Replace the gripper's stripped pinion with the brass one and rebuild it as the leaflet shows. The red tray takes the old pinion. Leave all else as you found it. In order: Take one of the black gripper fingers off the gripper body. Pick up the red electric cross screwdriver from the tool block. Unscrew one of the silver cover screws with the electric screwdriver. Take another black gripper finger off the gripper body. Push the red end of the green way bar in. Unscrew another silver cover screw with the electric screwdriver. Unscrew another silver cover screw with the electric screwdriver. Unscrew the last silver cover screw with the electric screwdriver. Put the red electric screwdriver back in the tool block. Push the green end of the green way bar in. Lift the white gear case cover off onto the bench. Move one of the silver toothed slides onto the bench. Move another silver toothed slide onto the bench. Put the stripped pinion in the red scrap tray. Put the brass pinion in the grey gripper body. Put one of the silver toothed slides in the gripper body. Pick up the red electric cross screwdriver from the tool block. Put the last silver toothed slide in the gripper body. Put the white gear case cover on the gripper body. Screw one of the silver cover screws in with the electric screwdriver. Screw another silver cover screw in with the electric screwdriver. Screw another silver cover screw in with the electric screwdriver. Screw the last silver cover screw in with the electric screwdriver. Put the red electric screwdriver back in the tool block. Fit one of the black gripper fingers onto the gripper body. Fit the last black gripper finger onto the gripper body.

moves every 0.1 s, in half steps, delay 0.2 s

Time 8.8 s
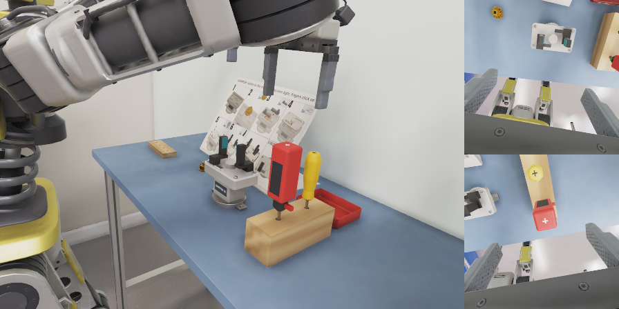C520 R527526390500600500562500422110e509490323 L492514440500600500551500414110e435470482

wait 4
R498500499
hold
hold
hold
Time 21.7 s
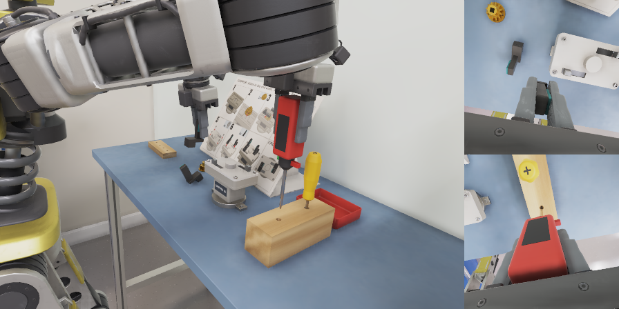C520 R527542388500600501561501421042e508496318 L481563450509599506560499420014e433487498

L428562514485500522500
L444580509487500520500
L457586506488500518500e499552514
L463588504489500517500e501550511
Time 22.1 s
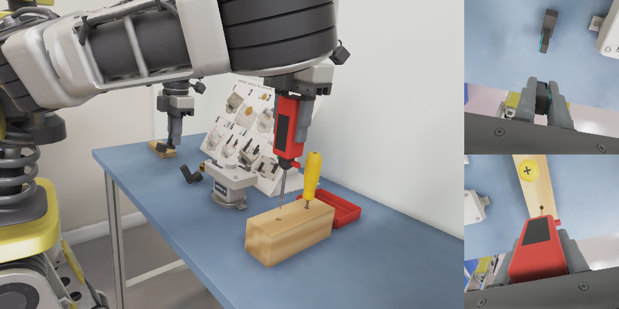C520 R527542388500600501561501421042e508497318 L465570453496600497560500420014e423493507

L468584505489500514500e502548507
L476572504493500509500e502544504
L488556503496500505500
L496538499
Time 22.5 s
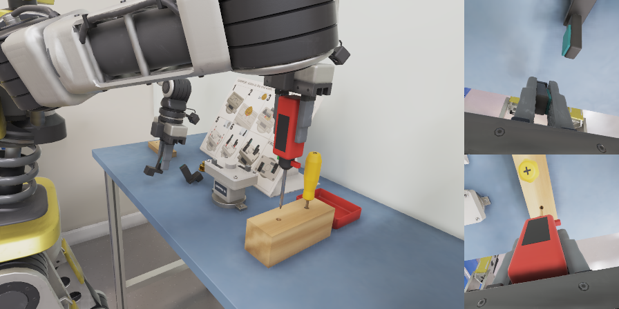C520 R527542388500600501561501421042e508496318 L456591454483598487560500420014e423504510

L500524500500500500522
hold
hold
hold
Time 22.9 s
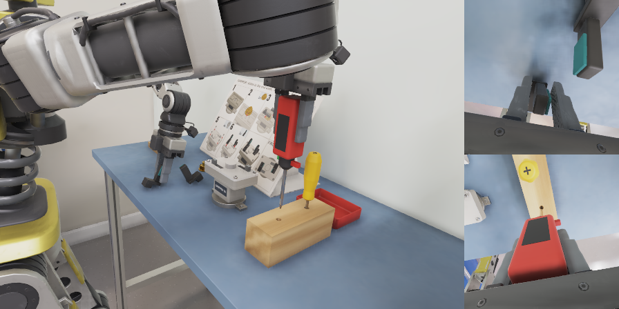C520 R527542388500600501561501421042e508497318 L455598454481597486560500420026e424510510

L500500500
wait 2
R487488526500510500500 L505472504
R476478553500522500500 L511444509500500500540
R469472575498528499500 L516428512501502496540
R464472584500532500500 L516428515500508490527
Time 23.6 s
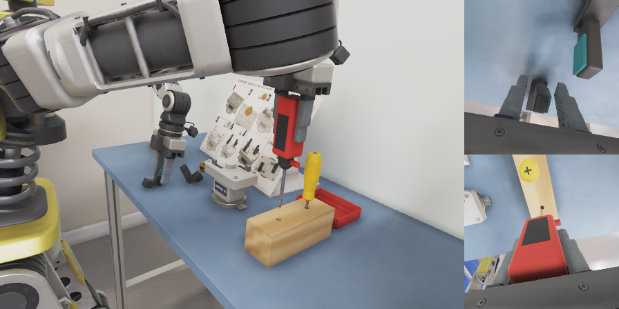C520 R527542388499600501560501420042e509496320 L455598454481597486560500420036e423509510

R463474588501534498500e510466577 L519430521503520474500e460456514
R461480587501534498500e506466579 L523434529504530460500e438458520
R460486588500534500500e502472584 L525436530505534453500
R461492591502536501500e498480586 L525436530504536450500
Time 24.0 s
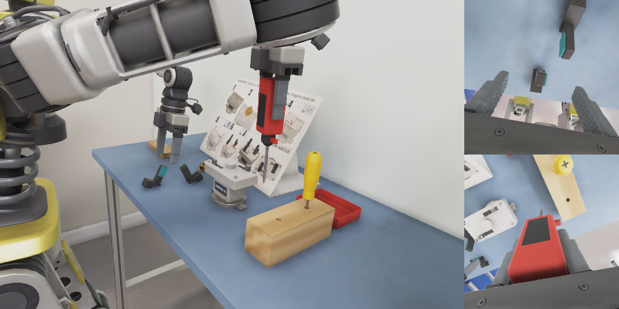C520 R519536407500600500538500408042e512490335 L459581458490599488554495416084e417501512

R462496593502536501500e494484587 L526434528506536448500
R461498591500534500500e487484590 L526432528506536448500
R461498591501534498500e482486590 L524430527504536450500
R462498590501534498500e476490588 L523430526504536450500
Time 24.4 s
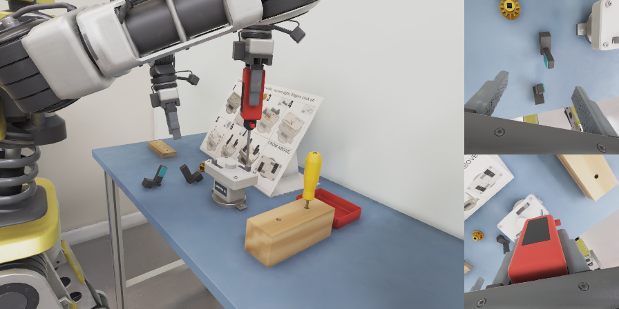C520 R510535426500600500513500401042e512485354 L464567464525596490526484405084e399496517

R462498590500534500500e470492589 L523430526506536451500
R462498590500534500500e465496589 L523428526506536451500
R461498591500534500500e457500586 L521428525504536450500
R461498587503534500500e453504585 L520430523504534450500
